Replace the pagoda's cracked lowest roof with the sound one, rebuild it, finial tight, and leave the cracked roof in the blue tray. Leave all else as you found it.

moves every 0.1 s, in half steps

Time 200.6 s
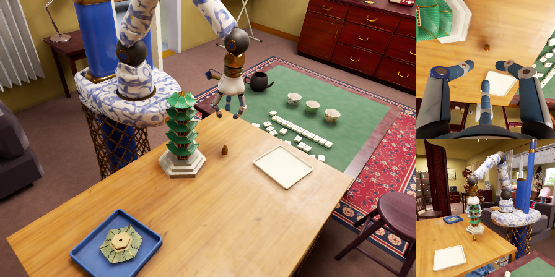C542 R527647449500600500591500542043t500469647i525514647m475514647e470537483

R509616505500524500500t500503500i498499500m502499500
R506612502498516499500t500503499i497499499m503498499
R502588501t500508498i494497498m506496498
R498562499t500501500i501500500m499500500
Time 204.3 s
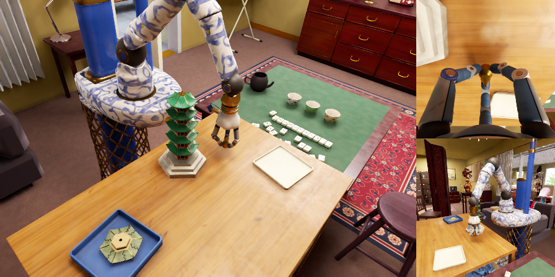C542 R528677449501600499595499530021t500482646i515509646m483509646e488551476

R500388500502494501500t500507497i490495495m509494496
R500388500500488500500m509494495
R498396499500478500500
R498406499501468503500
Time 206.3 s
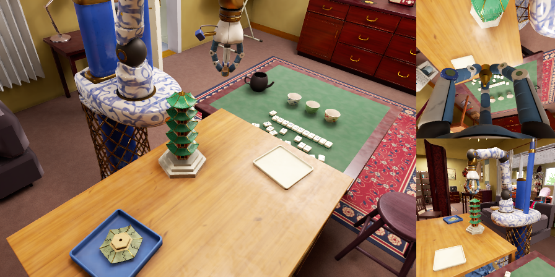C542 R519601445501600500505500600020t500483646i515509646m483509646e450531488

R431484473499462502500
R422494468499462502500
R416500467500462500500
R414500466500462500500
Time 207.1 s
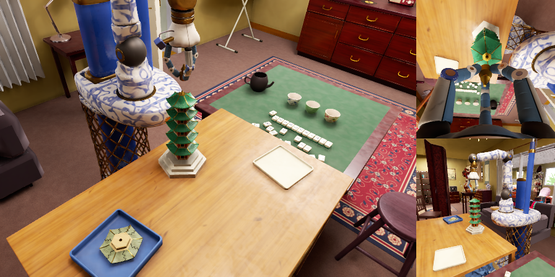C542 R488601433502600500458500591020t500483646i515509646m483509646e436529495

R487516494499492502500
hold
hold
R500500500
Rt500509496i489494494m512494494
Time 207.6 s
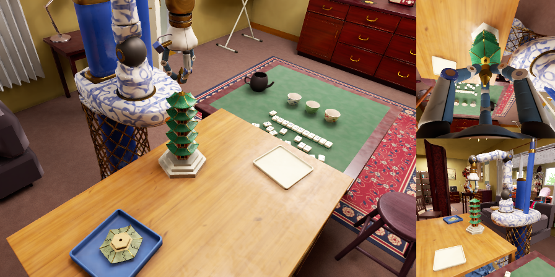C542 R487603433501600500456500590020t500483646i515509646m483509646e435529495

R500504500t500511495i486492493m514493493
R502508501i486492492m515493492
R501510503m515492492
R501510503
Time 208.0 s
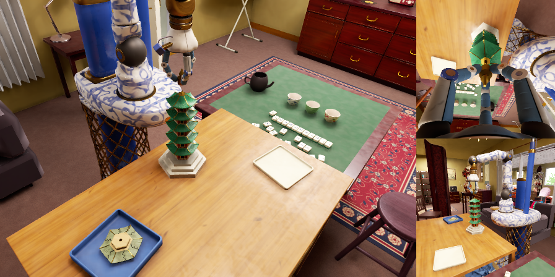C542 R487604433501600500456500590020t500483646i515509646m483509646e436529495

R502510501
R500510500
R500510500
R500510500
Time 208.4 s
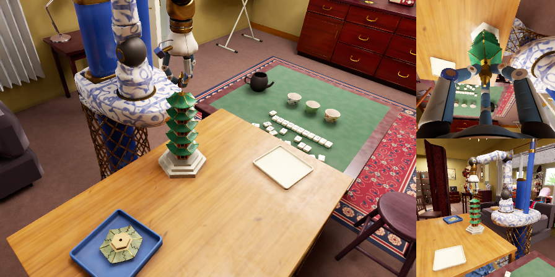C542 R487607433501600500456500590020t500483646i515509646m483509645e436529495

R500510500
R500510500
R500510500
R500510500
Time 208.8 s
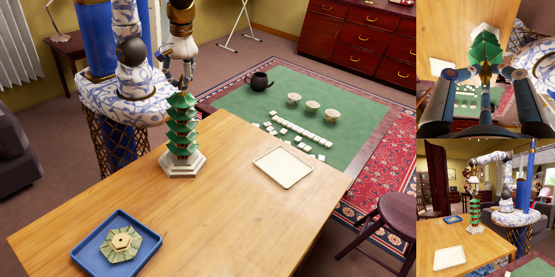C542 R488609433501600500456500590020t500483646i515509646m483509645e436529494

R500508500
R500508500
R500506500
R500506500
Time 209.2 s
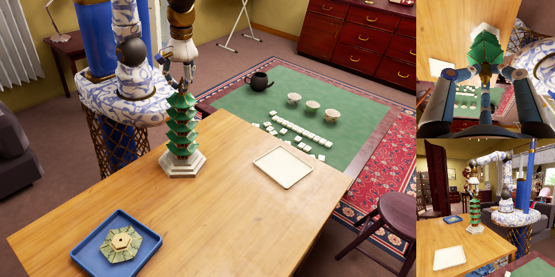C542 R488611433501600500456500590020t500483646i515509646m483509645e437529494

R500506500
R500506500
R500504500
R500504500
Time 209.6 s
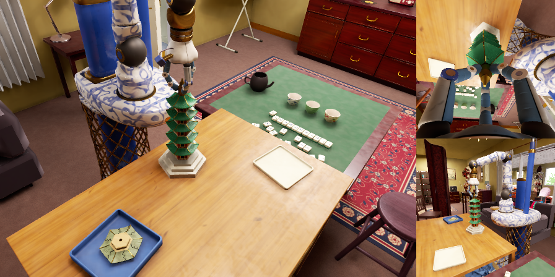C542 R488612433501600500456500590020t500483646i515509646m483509645e437529494

hold
R498502499
R498502499t500511495i485492492m514491492
hold
R500502500
hold
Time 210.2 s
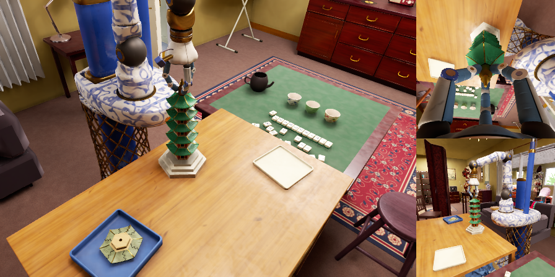C542 R488612433501600500456501590019t500483646i515509646m483509645e437529494

hold
R500502500500520500500t500510495i487493493m513492493
R500502500502544501500t500509496i488494494m511492494
R500502500502572501500t500508496i489494494
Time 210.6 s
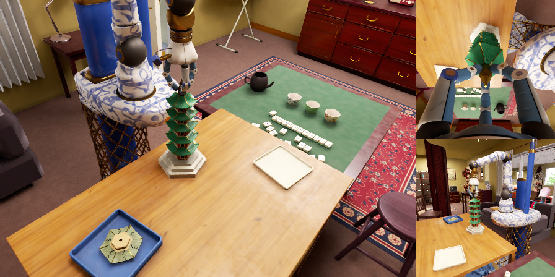C542 R488612433501600500469500595019t500483646i515509646m483509646e437529494

R500502500500594500500t500508497i489495495m510493495
R500502500500606500500t500507497
R501502498502612501500i490495495m509493495
R501502498502612501500
